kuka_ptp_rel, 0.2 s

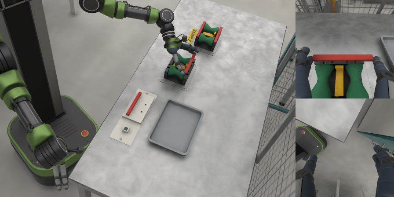R joints 4 33 48 20 -114 30, 596 -221 94, 4 1 -100, 84 -54 3, 126, tips 0 -75 146, 12 74 147, -12 74 147. L joints 50 3 77 62 -73 23, 520 524 102, 73 30 -61, 35 -94 -4, 126, tips 0 75 145, 12 -84 142, -12 -79 144. Torso joints 816. Base. Camera 1127 -413 1173, -41 47 -78, 67 74 9

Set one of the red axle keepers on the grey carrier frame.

R: PTP_REL {A1 0.02, A2 -0.04, A3 0.08, A4 0.00, A5 -0.03, A6 -0.01}
L: PTP_REL {A1 0.42, A2 0.82, A3 -2.22, A4 0.41, A5 0.34, A6 -1.82}
L: GRIP(124.6)
